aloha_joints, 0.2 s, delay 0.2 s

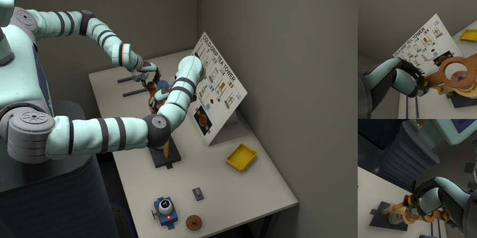R joints 70 17 -61 61 146 -123 -62, 419 -5 1056, 0 0 -100, -94 34 0, 31, tips 13 18 105, 18 61 105, 4 61 105. L joints 48 44 -59 123 73 -129 138, 419 147 1056, 0 1 -100, -94 -34 0, 31, tips 13 -17 104, 18 -61 105, 3 -61 105. Torso joints 413. Base. Camera 172 -863 2012, 22 63 -75, 94 -35 -1
[0.840, 0.769, -1.029, 2.139, 1.272, -2.244, 2.416, 0.39, 0.013, -0.017, 0.104, 0.018, -0.061, 0.105, 0.003, -0.061, 0.105, 1.216, 0.300, -1.073, 1.061, 2.549, -2.145, -1.079, 0.38, 0.013, 0.018, 0.105, 0.018, 0.061, 0.105, 0.004, 0.061, 0.105, 0.413, 0.000, 0.000, 0.000]

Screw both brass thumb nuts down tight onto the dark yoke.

[0.835, 0.776, -1.028, 2.146, 1.256, -2.218, 2.381, 0.28, 0.012, -0.019, 0.104, 0.018, -0.056, 0.105, 0.003, -0.055, 0.105, 1.209, 0.308, -1.068, 1.072, 2.538, -2.121, -1.062, 0.11, 0.013, 0.024, 0.105, 0.018, 0.058, 0.105, 0.004, 0.059, 0.105, 0.413, 0.000, 0.000, 0.000]
